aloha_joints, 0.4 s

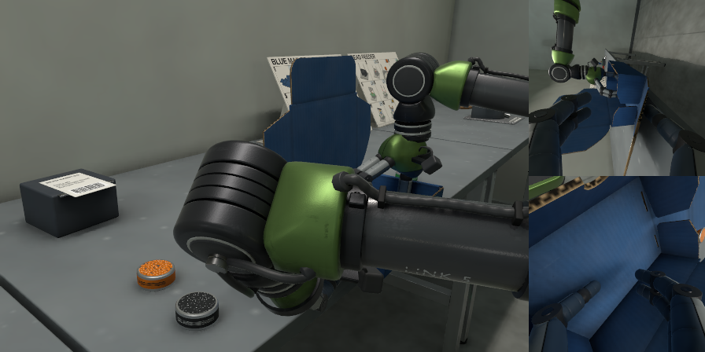R joints -11 10 88 -5 -102 -52, 548 -78 34, 27 49 -83, 38 74 56, 47, tips 0 -31 145, 12 33 146, -12 33 147. L joints 21 1 89 39 -98 -100, 470 157 90, 14 -97 -18, -2 18 -98, 71, tips 0 45 145, 12 -43 147, -12 -43 147. Torso joints 628. Base. Camera 238 573 317, 61 -73 -30, -77 -64 1
[0.366, 0.019, 1.559, 0.674, -1.714, -1.743, 0.57, 0.000, 0.045, 0.145, 0.012, -0.043, 0.147, -0.012, -0.043, 0.147, -0.189, 0.171, 1.542, -0.089, -1.776, -0.910, 0.37, 0.000, -0.031, 0.145, 0.012, 0.033, 0.146, -0.012, 0.033, 0.147, 0.628, 0.000, 0.000, 0.000]

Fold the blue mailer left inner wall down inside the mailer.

[0.257, 0.084, 1.485, 0.920, -1.709, -1.679, 0.55, 0.000, 0.044, 0.145, 0.012, -0.043, 0.147, -0.012, -0.043, 0.147, -0.183, 0.163, 1.513, -0.081, -1.739, -0.914, 0.66, 0.000, -0.066, 0.144, 0.012, 0.033, 0.146, -0.012, 0.033, 0.147, 0.627, 0.000, 0.000, 0.000]
